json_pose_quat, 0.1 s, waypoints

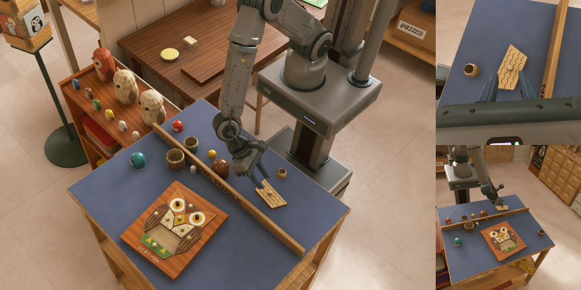R 471 192 69, -20 54 -82, 94 34 -1, 34. Camera 1076 624 1144, -43 -45 -78, -73 68 1
{"arm": {"position": [0.471, 0.192, 0.069], "rotation": [0.250, -0.550, -0.778, -0.173], "gripper": 0.034}}

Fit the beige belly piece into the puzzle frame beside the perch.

{"arm": {"position": [0.469, 0.207, 0.054]}}
